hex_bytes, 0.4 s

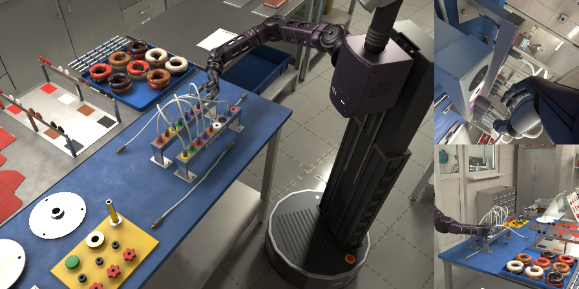R -61 925 1117, -74 24 -62, 64 0 -77, 28, tips 13 19 105, 20 60 105, 5 60 105, -8 34 55, -18 33 50. Base. Camera 1077, 0 73 68, 100 0 0

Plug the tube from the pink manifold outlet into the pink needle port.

5FC82751B9A08EEA10A6D800800800800800800800800800800800800800800800800800800
